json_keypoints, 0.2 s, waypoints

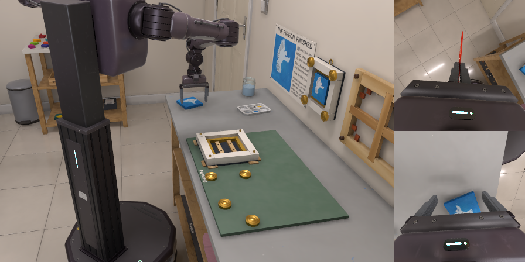R 479 -93 55, -1 0 -100, -70 71 0, 110. L 440 363 197, 41 8 -91, 18 -98 0, 3. Base. Camera -829 -968 725, 74 48 -47, 55 -83 1
{"right": {"points": [479.6, -93.1, 175.1, 524.5, -139.6, 55.0, 433.5, -47.2, 55.2]}, "left": {"points": [390.2, 354.1, 305.4, 442.0, 351.7, 196.5, 437.8, 374.7, 196.6]}, "base": [0.0, 0.0, 0.000]}

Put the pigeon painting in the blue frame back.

{"right": {"points": [510.7, -51.4, 172.1, 565.6, -86.5, 52.3, 455.6, -17.8, 52.0]}, "left": {"points": [390.4, 353.7, 305.3, 441.8, 353.1, 196.4, 438.3, 372.8, 196.4]}, "base": [-0.1, -0.1, 0.000]}
